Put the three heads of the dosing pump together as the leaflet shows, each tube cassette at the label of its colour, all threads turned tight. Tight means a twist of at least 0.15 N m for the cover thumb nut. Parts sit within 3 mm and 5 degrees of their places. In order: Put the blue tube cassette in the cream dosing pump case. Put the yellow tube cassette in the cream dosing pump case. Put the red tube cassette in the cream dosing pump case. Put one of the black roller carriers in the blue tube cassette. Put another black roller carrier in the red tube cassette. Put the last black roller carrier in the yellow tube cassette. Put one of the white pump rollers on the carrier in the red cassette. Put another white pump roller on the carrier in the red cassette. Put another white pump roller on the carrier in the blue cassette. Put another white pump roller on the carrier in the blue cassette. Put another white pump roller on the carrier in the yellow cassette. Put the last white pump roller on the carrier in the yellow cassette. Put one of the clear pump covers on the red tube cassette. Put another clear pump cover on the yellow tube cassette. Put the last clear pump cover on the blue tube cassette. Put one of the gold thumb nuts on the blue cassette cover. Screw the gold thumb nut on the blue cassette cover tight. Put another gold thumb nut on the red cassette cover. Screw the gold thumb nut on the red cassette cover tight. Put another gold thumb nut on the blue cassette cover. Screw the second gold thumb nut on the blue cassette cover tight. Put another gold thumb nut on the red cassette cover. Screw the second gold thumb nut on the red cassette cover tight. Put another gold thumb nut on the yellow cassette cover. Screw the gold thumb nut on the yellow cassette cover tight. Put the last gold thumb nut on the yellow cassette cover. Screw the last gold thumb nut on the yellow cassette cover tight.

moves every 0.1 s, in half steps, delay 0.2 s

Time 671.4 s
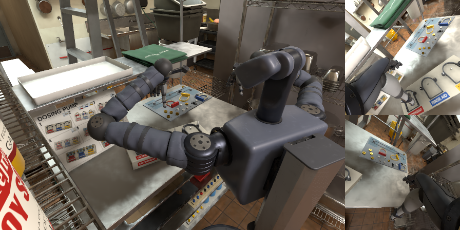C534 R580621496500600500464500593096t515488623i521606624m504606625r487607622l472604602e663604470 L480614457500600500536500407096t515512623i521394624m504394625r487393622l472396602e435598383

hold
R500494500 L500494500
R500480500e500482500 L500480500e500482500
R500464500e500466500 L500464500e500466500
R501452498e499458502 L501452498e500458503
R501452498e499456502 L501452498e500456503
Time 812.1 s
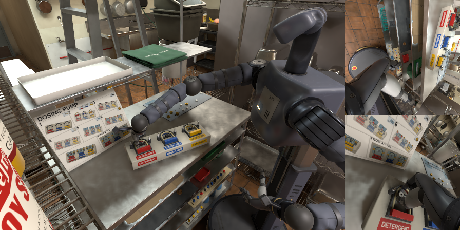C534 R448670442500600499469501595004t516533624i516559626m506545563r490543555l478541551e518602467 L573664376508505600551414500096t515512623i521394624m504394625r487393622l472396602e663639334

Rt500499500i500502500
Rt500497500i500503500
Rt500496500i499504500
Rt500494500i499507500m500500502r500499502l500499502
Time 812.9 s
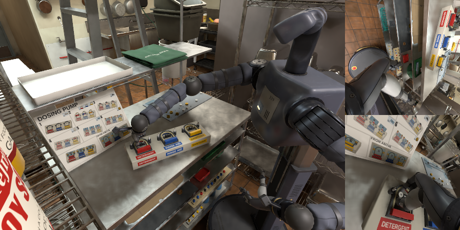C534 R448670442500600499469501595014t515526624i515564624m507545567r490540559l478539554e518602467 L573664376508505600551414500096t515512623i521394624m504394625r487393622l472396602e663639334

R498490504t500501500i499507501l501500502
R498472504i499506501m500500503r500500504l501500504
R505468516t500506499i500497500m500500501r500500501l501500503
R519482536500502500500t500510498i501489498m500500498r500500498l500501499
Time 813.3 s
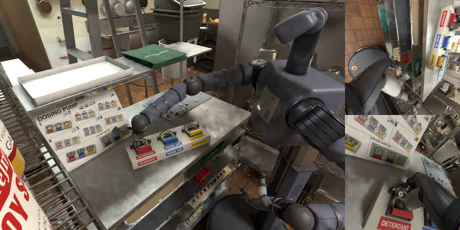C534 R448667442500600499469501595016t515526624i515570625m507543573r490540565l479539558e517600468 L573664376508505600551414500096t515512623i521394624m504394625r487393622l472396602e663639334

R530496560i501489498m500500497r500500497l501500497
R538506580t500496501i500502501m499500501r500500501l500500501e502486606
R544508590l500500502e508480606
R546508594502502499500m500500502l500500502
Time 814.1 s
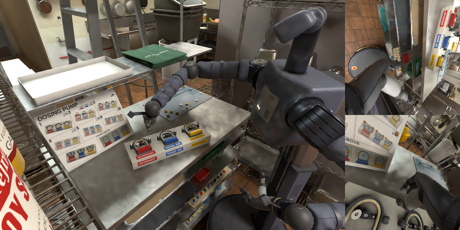C534 R463667472500600500471500596013t515527625i516567626m506543574r490540566l479539559e522594508 L573665376508505600551414500096t515512623i521394624m504394625r487393622l472396602e663638334

R545510592502502499500e542488579
R545508589 Le500500500
R545508589500502500500
R547510591
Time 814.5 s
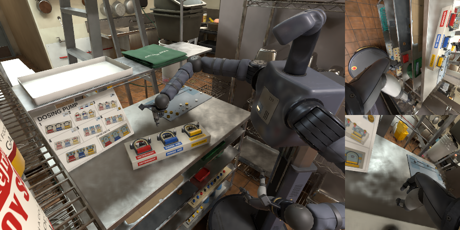C534 R474669494500600500472500596013t515527625i516567626m506543574r490540566l479539559e531592526 L573664376508505600551414500096t515512623i521394624m504394625r487393622l472396602e663639334

R547514591
R544510590500502500500
R544508590
R547508591502502499500
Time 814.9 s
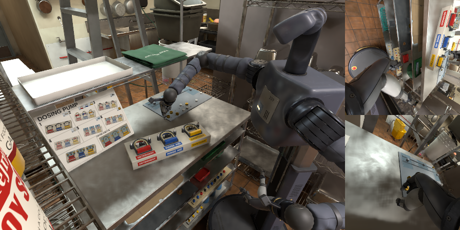C534 R484672514499600500473500596013t515527625i516567626m506543574r490540566l479539559e545592541 L573664377508505600551414500096t515512623i521394624m504394625r487393622l472396602e663639334

R547510591
R545510589500502500500
R544510590500502500500
R547510591
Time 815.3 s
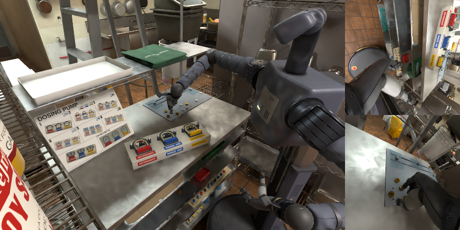C534 R493673532500600500474500597013t515527625i516567626m506543574r490540566l479539559e562593552 L573664376508505600551414500096t515512623i521394624m504394625r487393622l472396602e663639334

R547510591500502500500
R545508589
R539508579
R531508562
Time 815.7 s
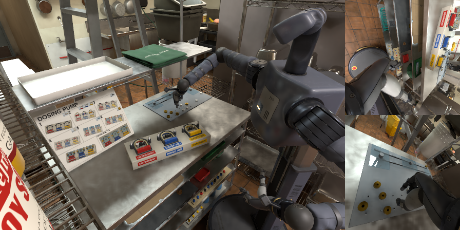C534 R503676552500600500475500597013t515527625i516567626m506543574r490540566l479539559e578593558 L573664376508505600551414500096t515512623i521394624m504394625r487393622l472396602e663639334

R520504541500502500500
hold
hold
R499500498
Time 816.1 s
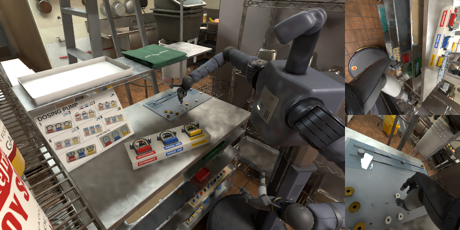C534 R509677564500600500476500597013t515527625i516567626m506543574r490540566l479539559e585593559 L573664376508505600551414500096t515512623i521394624m504394625r487393622l472396602e663639334

hold
hold
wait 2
R499510498
R500522497502500499500
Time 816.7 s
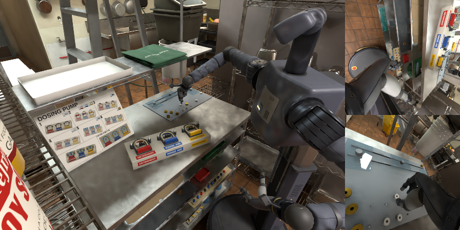C534 R509677564500600500476500597013t515527625i516567626m506543574r490540566l479539559e585593559 L573664376508505600551414500096t515512623i521394624m504394625r487393622l472396602e663639334

R502526499
R501522502
R500516500
R500512500
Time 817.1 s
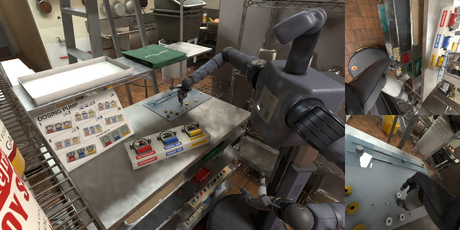C534 R509681563500600500476500597013t515527625i516567626m506543574r490540566l479539559e582593559 L573664376508505600551414500096t515512623i521394624m504394625r487393622l472396602e663639334

R500506500
hold
hold
hold
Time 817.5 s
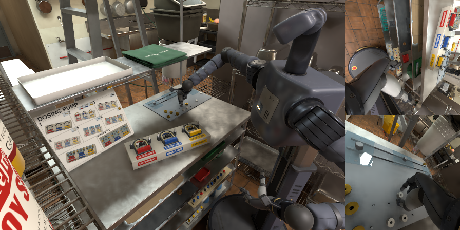C534 R509683564500600500476500597013t515527625i516567626m506543574r490540566l479539559e581594559 L573664376508505600551414500096t515512623i521394624m504394625r487393622l472396602e663639334

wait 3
Rt500506500i500494500
hold
Rt500506500i500493500
Rt500505500i500493500
Rt500505500
Rt500504499i501494498
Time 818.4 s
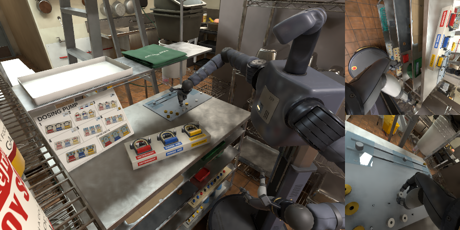C534 R509683564500600500476500597005t515532625i515561626m506543574r490540566l479539559e581594559 L573664376508505600551414500096t515512623i521394624m504394625r487393622l472396602e663639334

Rt501509497i502491496m500500497r500500497l500500498
Rt501510496i502490496l501500497
R500494500t501513496i502489497m500500497r500500497
R500480500m500500497r500500497l501501497
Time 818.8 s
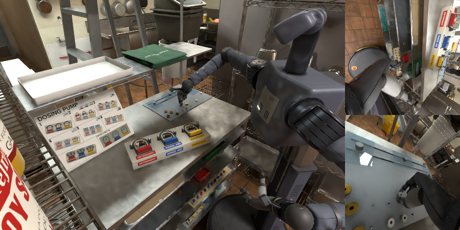C534 R509683564500600500476500597003t515533625i516559626m506543572r490540564l479539558e581594559 L573664376508505600551414500096t515512623i521394624m504394625r487393622l472396602e663639334

R493474485500498500500t501511497m500500497r500500497
R482480458500496500500
R469484432500494500500i501488496m500500497r500500497l500500498e460494491
R460484414500494500500e443494486
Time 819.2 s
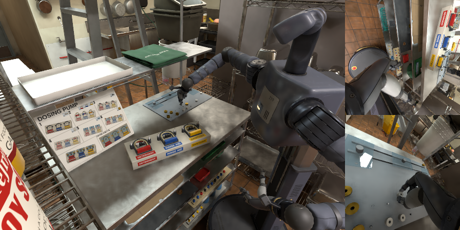C534 R507679560500600500475500597002t515534624i516559626m506543569r490540561l479540555e581593559 L573664377508505600551414500096t515512623i521394624m504394625r487393622l472396602e663639334

R455482405500492500500t502511497m500500497r500501497l500500498e434494481
R456480402500492500500
R457480404500492500500m500500497l500501499
R458482403500492500500m500501498r499501499l500501499
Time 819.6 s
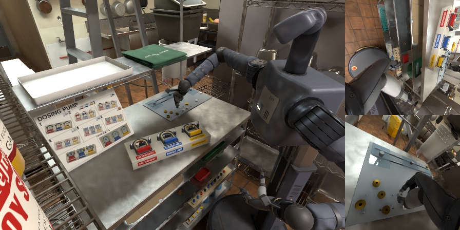C534 R498675540500600500470500595003t515533625i516559626m506544566r490541557l479540552e567592555 L573664376508505600551414500096t515512623i521394624m504394625r487393622l472396602e663639334

R457482401500492500500
R456480402499492498500e424492453
R454480404499490498500m500501499r500501499l500501499
R456480402500490500500
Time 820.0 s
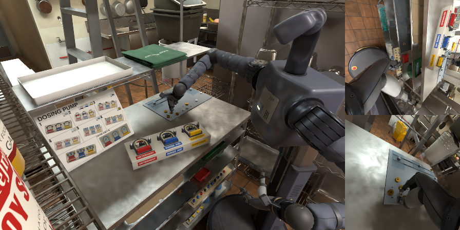C534 R490672521500600500464500593003t515533625i516559626m506544564r490542557l478541552e551592546 L573664376508505600551414500096t515512623i521394624m504394625r487393622l472396602e663639334

R458482403500492500500
R456480402500492500500e435494434
R456482402500492500500e440492430
R456480402500492500500e444496427
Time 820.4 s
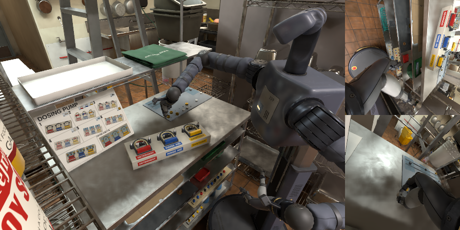C534 R480667500500600500458500591004t515533625i516559626m506545563r490542556l478542551e537591533 L573664376508505600551414500096t515512623i521394624m504394625r487393622l472396602e663639334

R456480402498492501500e449496426
R457480404498492501500
R457480404500490500500
R457480404500490500500
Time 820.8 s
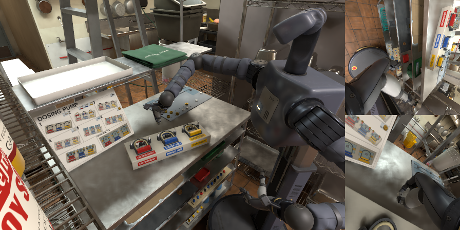C534 R470663478500600500453500588004t515533625i516559626m506545563r490542556l478542551e525590516 L573664376508505600551414500096t515512623i521394624m504394625r487393622l472396602e663639334

R456484402500492500500
R457490404500492500500e472500404
R465506418498492501500
R475526446
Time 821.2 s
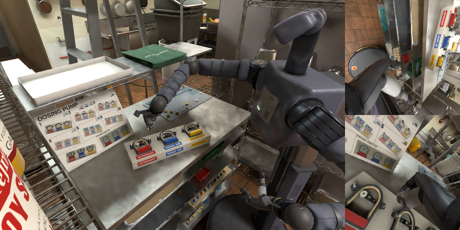C534 R459659454501600501446500584004t515533625i516559626m506545563r490542556l478542551e518591496 L573664376508505600551414500096t515512623i521394624m504394625r487393622l472396602e663639334

R487534474
R495518491
R500504500
R501498502501498502500
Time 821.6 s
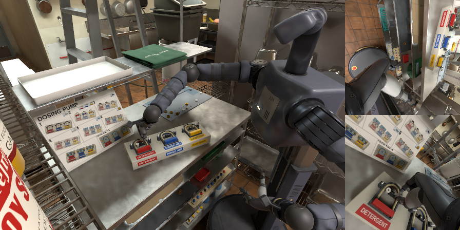C534 R456664446501600500445500583004t515533625i516559626m506545563r490542556l478542551e517595487 L573664376508505600551414500096t515512623i521394624m504394625r487393622l472396602e663639334

hold
R500500500500500500500
hold
hold
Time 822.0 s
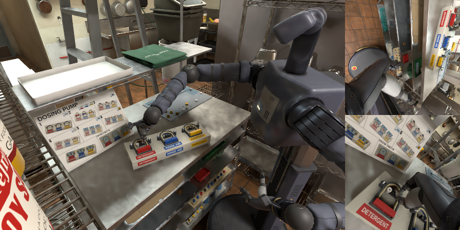C534 R456664446500600501444500583004t515533625i516559626m506545563r490542556l478542551e517594487 L573664376508505600551414500096t515512623i521394624m504394625r487393622l472396602e663639334

hold
R500504500502500499500
R500510503
R500512503502500499500
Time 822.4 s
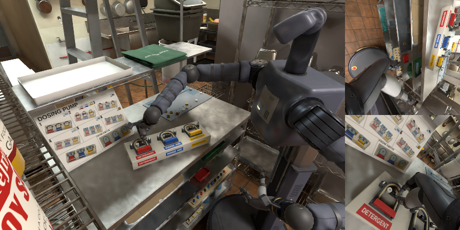C534 R456664446500600500444500583004t515533625i516559626m506545563r490542556l478542551e517595487 L573664376508505600551414500096t515512623i521394624m504394625r487393622l472396602e663639334

R498510501
R500506500
hold
R500500500
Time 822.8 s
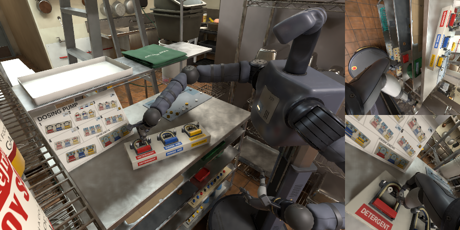C534 R456667446501600501444500583004t515533625i516559626m506545563r490542556l478542551e517596486 L573664376508505600551414500096t515512623i521394624m504394625r487393622l472396602e663639334

hold
hold
R502500499
R503500500
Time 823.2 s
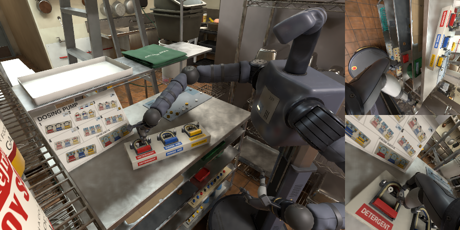C534 R456667446501600501444500583004t515533625i516559626m506545563r490542556l478542551e517596486 L573664376508505600551414500096t515512623i521394624m504394625r487393622l472396602e663639334

hold
R500500503
R497500502
R498502501
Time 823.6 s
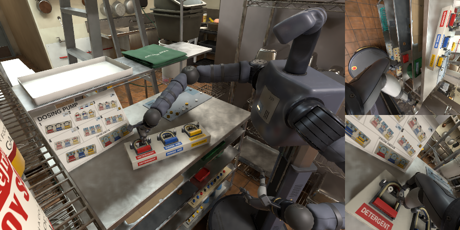C534 R456667446501600501444500583004t515533625i516559626m506545563r490542556l478542551e517596486 L573664376508505600551414500096t515512623i521394624m504394625r487393622l472396602e663639334

R500504497
R502504499
R500502500
hold
